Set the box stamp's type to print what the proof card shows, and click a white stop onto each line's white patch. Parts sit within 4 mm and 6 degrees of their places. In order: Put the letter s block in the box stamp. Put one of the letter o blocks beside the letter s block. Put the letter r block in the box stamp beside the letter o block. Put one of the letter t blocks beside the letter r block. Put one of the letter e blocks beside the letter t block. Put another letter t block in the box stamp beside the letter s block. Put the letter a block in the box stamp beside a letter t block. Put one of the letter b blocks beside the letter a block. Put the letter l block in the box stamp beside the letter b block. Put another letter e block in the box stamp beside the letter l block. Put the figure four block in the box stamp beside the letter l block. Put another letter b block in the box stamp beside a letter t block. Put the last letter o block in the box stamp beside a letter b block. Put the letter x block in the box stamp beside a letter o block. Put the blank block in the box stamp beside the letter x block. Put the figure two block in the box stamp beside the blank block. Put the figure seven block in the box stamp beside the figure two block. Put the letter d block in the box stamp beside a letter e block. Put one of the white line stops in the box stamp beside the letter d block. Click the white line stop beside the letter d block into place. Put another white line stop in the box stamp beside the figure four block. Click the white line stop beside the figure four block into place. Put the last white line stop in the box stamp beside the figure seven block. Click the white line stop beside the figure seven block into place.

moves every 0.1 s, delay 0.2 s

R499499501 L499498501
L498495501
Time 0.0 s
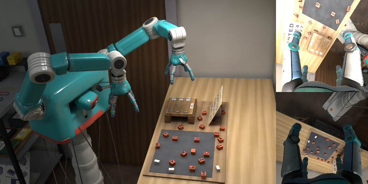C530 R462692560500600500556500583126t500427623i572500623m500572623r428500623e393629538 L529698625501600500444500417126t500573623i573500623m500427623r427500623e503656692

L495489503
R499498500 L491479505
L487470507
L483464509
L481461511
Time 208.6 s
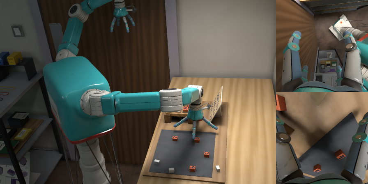C530 R544767602498599490477490403126t500395600i603500602m500603601r396500600e512685549 L458669742500600500544500410126t500573623i573500623m500427623r427500623e394644755

R499503500
R500502501
R501500503
R503499504
R504499506e502500509
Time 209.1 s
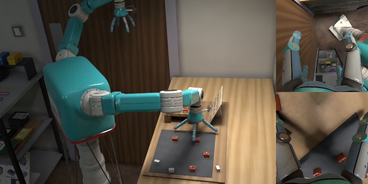C530 R544769602498599490477489403126t500395599i603500602m500603601r396500600e512687550 L458669742500600500544500410126t500573623i573500623m500427623r427500623e394644755

R505499507e502500510
R506498508e502500511
R506498508e502501511
R506498508e502503510
R505499507
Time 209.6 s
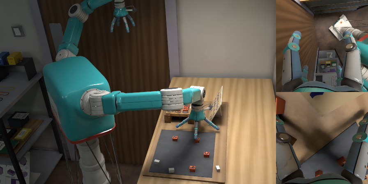C530 R548769606498599490477490403126t500395599i603500601m500603601r396500600e514687556 L458669742500600500544500410126t500573623i573500623m500427623r427500623e394644755

R505499506
R503499505
R502498503
hold
hold
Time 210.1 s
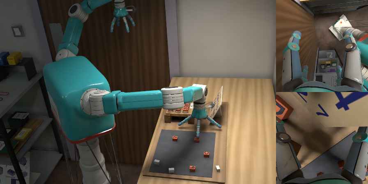C530 R551769610497599490477489403126t500395599i603500601m500603601r396500600e514688559 L459669742500600500544500410126t500573623i573500623m500427623r427500623e394644755

hold
R499497499
R499494498
R499490498
R499487499
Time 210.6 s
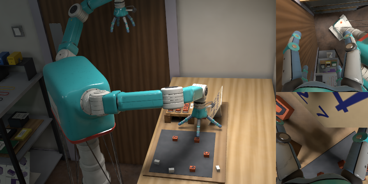C530 R551768609498599490477490403126t500395599i603500601m500604601r396500600e514688559 L459669742500600500544500410126t500573623i573500623m500427623r427500623e394644755

R500484500
R501483500
R502486500
R502490501
R502493501
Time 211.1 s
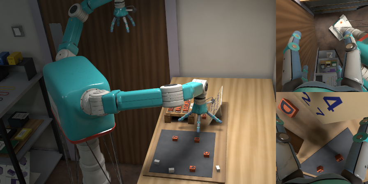C530 R551761609498599490477490403126t500395599i604500601m500604601r396500600e514684558 L458669742500600500544500410126t500573623i573500623m500427623r427500623e394644755

hold
hold
R499499500
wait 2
Rt500501501i500500499m500500499r500500501
Rt500508508i493500507m500493507r507500507
Rt500519518i482500516m500482516r518500516
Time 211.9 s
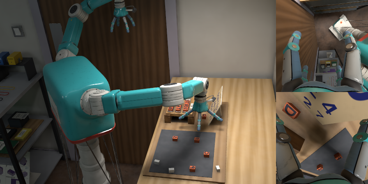C530 R552760610498599490477490403126t500395599i604500601m500604601r396500600e514684558 L459669742500600500544500410126t500573623i573500623m500427623r427500623e394644755

Rt500525520i474500519m500474519r525500518
Rt500523514i477500514m500477514r524500516
Ri486500507m500486507
Ri495500501m500495501
Ri501500499m500500499
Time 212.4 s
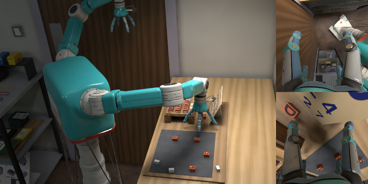C530 R552760610498599490477490403126t500425622i572500625m500572625r423500622e514684558 L459669742500600500544500410126t500573623i573500623m500427623r427500623e394644755

Ri503500498m500503498
R499498500t500509500i495500497m500495497r510500500
R499497500500501500500t500512500i492500497m500492497r513500500
R498495501500502500500t500512500
R498494501499503501500t500509500i496500497m500496497r510500499
R497493501499504501500t500507500i492500499m500492499r511500500
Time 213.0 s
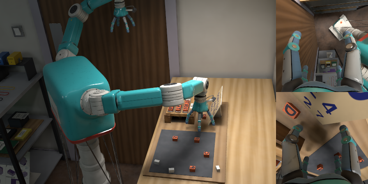C530 R552759610497599490476489404111t500437623i561500625m500561625r437500624e514684558 L459669742500600500544500410126t500573623i573500623m500427623r427500623e394644755

R497493502500503501500t500506500i489500500m500490500r512500500
R497492502500502501500t500505500i489500500m500489500r512500500
R497490502500502501500t500506500i489500500m500489500r512500500
R497489503501501501500t500507500i489500500m500489500r512500500
R498489503501499501500t500507500i488500500m500489500r512500500
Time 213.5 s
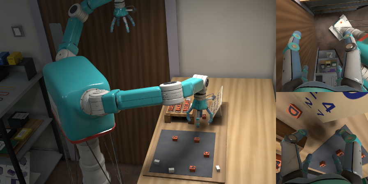C530 R550756611495599489471488405090t500447623i550500623m500550624r452500623e514682559 L459669742500600500544500410126t500573623i573500623m500427623r427500623e394644755

R498490504501497501500t500508500i488500500m500488500r512500500
R498490505502495502500t500508500i488500500m500488500r512500500
R499491506502493502500t500511500i489500500m500488500r505500500
R500492507502491501500t500512500i494500500m500494500r506500500
R501493508503488501500t500512500i495500500m500495500
